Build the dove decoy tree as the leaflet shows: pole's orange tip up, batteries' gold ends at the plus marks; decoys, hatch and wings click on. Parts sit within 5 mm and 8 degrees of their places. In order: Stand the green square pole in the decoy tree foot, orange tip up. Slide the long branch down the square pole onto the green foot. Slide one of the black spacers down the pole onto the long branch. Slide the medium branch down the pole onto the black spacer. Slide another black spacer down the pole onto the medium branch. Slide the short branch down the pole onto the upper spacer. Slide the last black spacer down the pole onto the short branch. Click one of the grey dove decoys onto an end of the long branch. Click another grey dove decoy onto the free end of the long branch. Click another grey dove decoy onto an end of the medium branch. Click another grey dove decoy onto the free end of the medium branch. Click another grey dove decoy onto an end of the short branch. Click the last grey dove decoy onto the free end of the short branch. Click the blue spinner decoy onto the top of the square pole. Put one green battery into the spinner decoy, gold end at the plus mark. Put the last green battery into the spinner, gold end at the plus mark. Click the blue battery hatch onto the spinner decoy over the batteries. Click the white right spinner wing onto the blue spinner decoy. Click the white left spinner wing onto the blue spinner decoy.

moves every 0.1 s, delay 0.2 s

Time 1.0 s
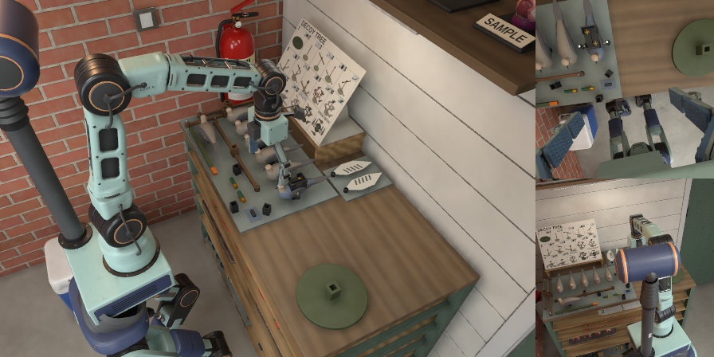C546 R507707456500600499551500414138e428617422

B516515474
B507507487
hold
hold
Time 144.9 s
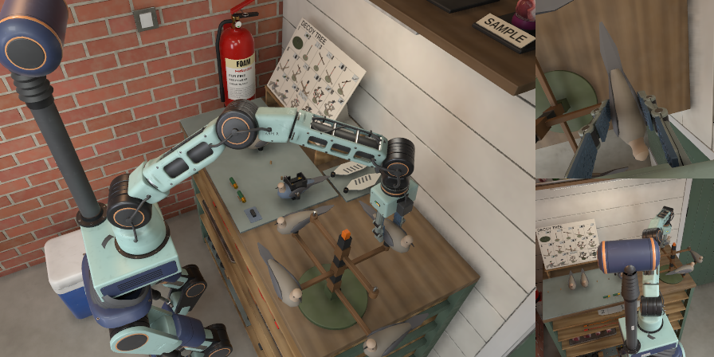C546 R583729420516598508585482549048e487648431

R496488498501500497500
R498492499
R499496500500500501500
hold
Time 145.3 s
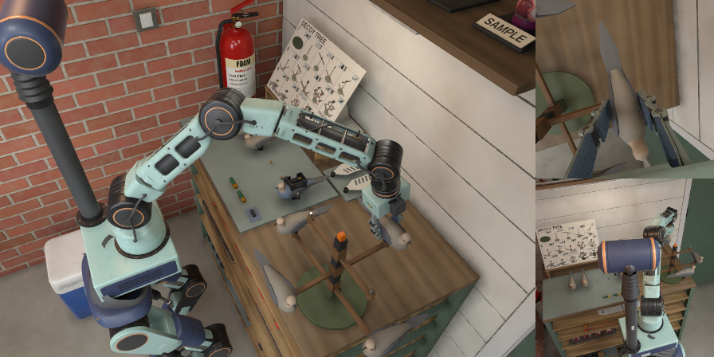C546 R581725419523597512583474549048e481642430

hold
R501503501498501502500
R503508502497501503500
R503510503497500504500
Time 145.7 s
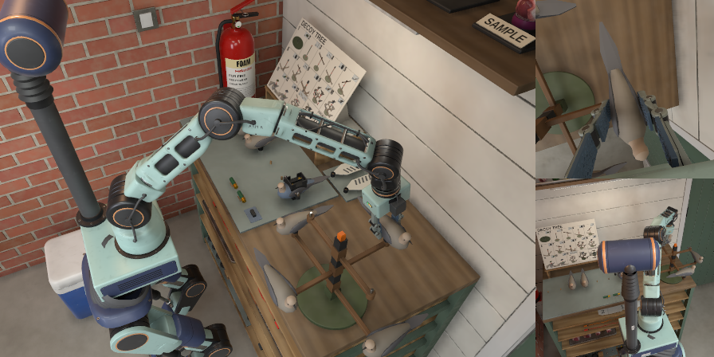C546 R582725419522597512584475548048e482642430

R502507502497500504500
hold
R500502500499500501515
hold
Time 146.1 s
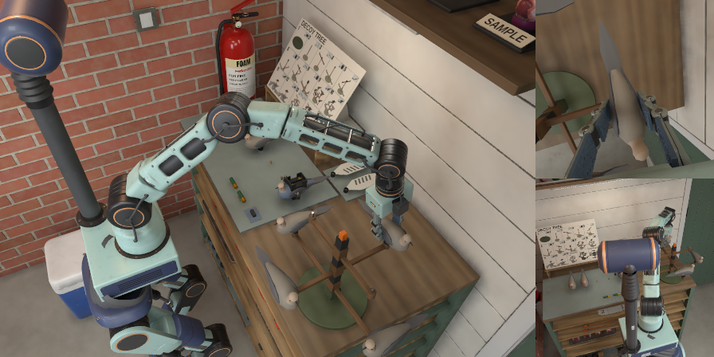C546 R583728420518598509585480549048e485645431

hold
hold
hold
hold
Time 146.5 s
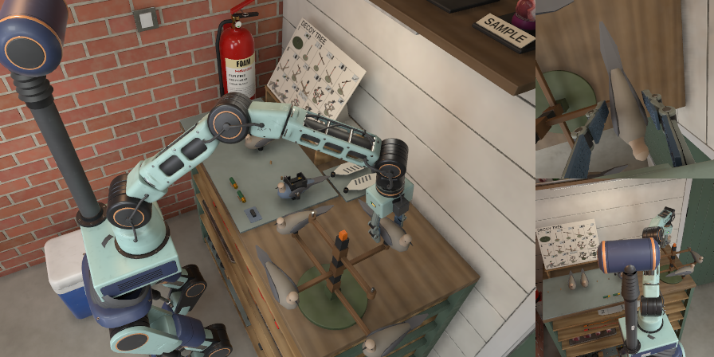C546 R583728420518598508585480549063e485646431

R497486499
R495473498
R494470500500502500500
R494476505500505501505
R493483519500510501500e491494515
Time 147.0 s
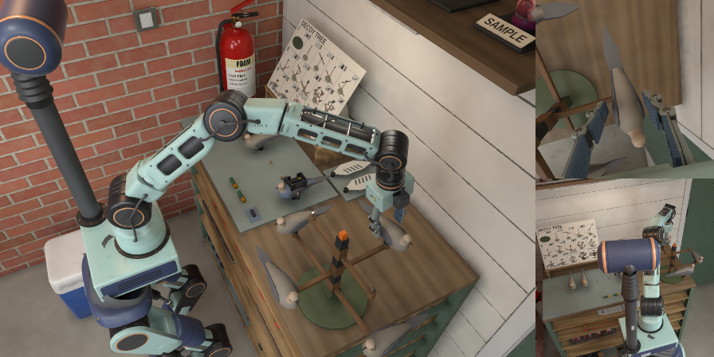C546 R581719420518598508586480548063e482643431

R490489532499514502500e489494524
R486494544499515502500e486492528
R483497549499515502500
R481499551500515502500
